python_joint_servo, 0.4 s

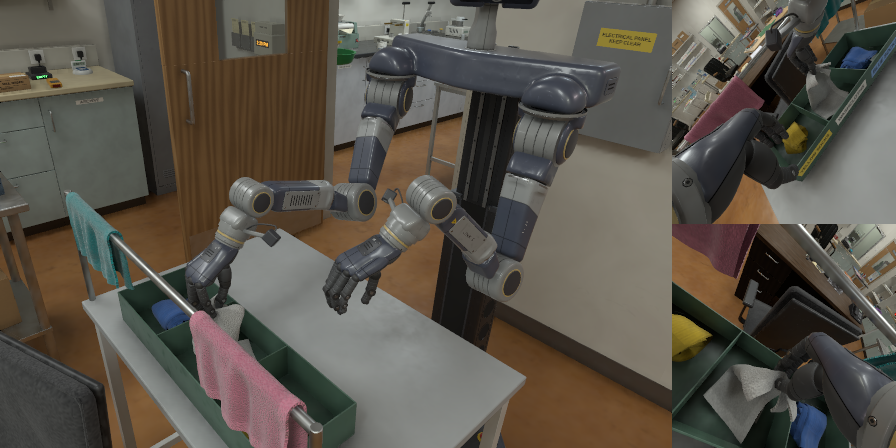R joints -20 49 22 58 -18 -68 1, 681 -114 174, -1 0 -100, 100 0 -1, 3, tips 12 35 125, 23 53 126, 3 54 126, -13 48 122, -27 49 109. L joints 4 27 -13 106 16 -91 -9, 517 106 243, 8 -4 -100, -90 42 -9, 43, tips 15 -18 124, 21 -76 125, 4 -76 125, -13 -76 122, -27 -78 109. Torso joints 678. Base. Camera 1069 623 794, -62 -63 -46, -73 68 4
right.servo_j([-0.357, 0.863, 0.393, 1.016, -0.312, -1.184, 0.010])
right.gripper.move(0.003)
right.move_thumb(0.012, 0.035, 0.125)
right.move_index(0.023, 0.053, 0.126)
right.move_middle(0.003, 0.054, 0.126)
right.move_ring(-0.013, 0.048, 0.122)
right.move_little(-0.027, 0.049, 0.109)
left.servo_j([0.073, 0.476, -0.227, 1.856, 0.279, -1.591, -0.154])
left.gripper.move(0.043)
left.move_thumb(0.015, -0.018, 0.124)
left.move_index(0.021, -0.076, 0.125)
left.move_middle(0.004, -0.076, 0.125)
left.move_ring(-0.013, -0.076, 0.122)
left.move_little(-0.027, -0.078, 0.109)
torso.move(0.678)
base.move(0.000, 0.000, 0.000)

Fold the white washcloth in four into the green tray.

right.servo_j([-0.325, 0.893, 0.386, 0.866, -0.321, -1.068, 0.031])
right.gripper.move(0.000)
right.move_thumb(0.017, 0.061, 0.115)
right.move_index(0.020, 0.040, 0.121)
right.move_middle(0.004, 0.046, 0.122)
right.move_ring(-0.013, 0.048, 0.121)
right.move_little(-0.028, 0.049, 0.109)
left.move_ring(-0.013, -0.076, 0.121)
left.move_little(-0.028, -0.078, 0.109)
